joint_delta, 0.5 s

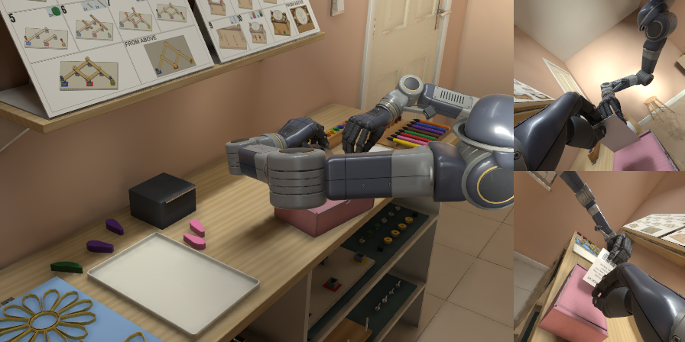R joints 63 60 -78 94 114 -64 -60, 469 -119 125, 10 46 -88, 19 86 47, 0, tips 15 44 123, 22 54 126, 4 50 125, -13 51 122, -28 53 110. L joints 34 85 -107 64 7 70 73, 502 6 181, -14 -76 -63, 11 62 -77, 0, tips 15 -43 123, 21 -52 125, 4 -54 124, -12 -49 120, -28 -51 110. Torso joints 535. Base. Camera -114 1087 727, 54 -72 -44, -80 -60 2

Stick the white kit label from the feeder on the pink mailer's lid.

Rt500502499i499498499m501499499r500500500l500500500 L499499500499500499499500t500486495i499511495m500505498r500500500 B500500500
